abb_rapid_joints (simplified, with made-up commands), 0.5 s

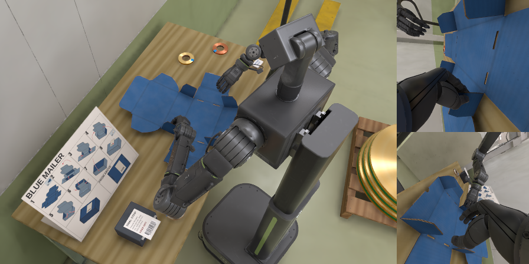R joints 25 68 -50 116 103 -41 -85, 400 -185 132, 34 21 -92, -16 97 16, 36, tips 13 15 104, 18 63 105, 4 64 105, -11 64 102, -23 66 92. L joints 18 40 -59 113 10 -43 -22, 448 85 53, 62 18 -77, -22 98 5, 0, tips 11 -34 104, 18 -44 106, 3 -43 104, -11 -41 102, -24 -41 92. Torso joints 810. Base. Camera -200 662 1328, 37 -41 -83, -74 -68 1
T_ROB_R: MoveAbsJ [24.7,68.0,-50.5,115.8,102.7,-41.5,-85.2], v10, fine, tool0;
T_ROB_R: g_MoveTo 36.2;
T_ROB_R: Set_thumb [12.8,14.9,104.5];
T_ROB_R: Set_index [17.8,63.5,105.3];
T_ROB_R: Set_middle [3.7,63.8,105.0];
T_ROB_R: Set_ring [-10.7,63.7,102.2];
T_ROB_R: Set_little [-22.9,65.9,91.6];
T_ROB_L: MoveAbsJ [18.3,40.3,-58.5,113.4,9.8,-42.9,-21.6], v10, fine, tool0;
T_ROB_L: g_MoveTo 0.0;
T_ROB_L: Set_thumb [10.5,-33.8,103.6];
T_ROB_L: Set_index [17.6,-43.9,105.7];
T_ROB_L: Set_middle [3.4,-42.9,104.2];
T_ROB_L: Set_ring [-10.9,-41.3,101.8];
T_ROB_L: Set_little [-23.5,-40.7,92.4];
Set_torso [809.7];
Set_base [0.0,0.0,0.0];

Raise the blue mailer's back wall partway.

T_ROB_R: MoveAbsJ [24.8,67.9,-50.4,115.7,102.9,-41.6,-85.3], v10, fine, tool0;
T_ROB_R: g_MoveTo 36.5;
T_ROB_R: Set_thumb [12.6,15.0,104.5];
T_ROB_R: Set_index [17.7,63.4,105.3];
T_ROB_R: Set_middle [3.6,64.3,105.4];
T_ROB_R: Set_ring [-10.7,63.9,102.2];
T_ROB_R: Set_little [-22.9,65.9,91.5];
T_ROB_L: MoveAbsJ [17.7,40.3,-58.7,113.1,9.5,-43.0,-21.4], v20, fine, tool0;
T_ROB_L: Set_thumb [11.9,-41.6,100.1];
T_ROB_L: Set_index [17.1,-38.4,103.7];
T_ROB_L: Set_middle [3.4,-40.9,103.2];
T_ROB_L: Set_ring [-10.5,-40.0,101.5];
T_ROB_L: Set_little [-23.8,-39.9,92.2];
Set_torso [808.8];
Set_base [0.0,-0.1,0.0];
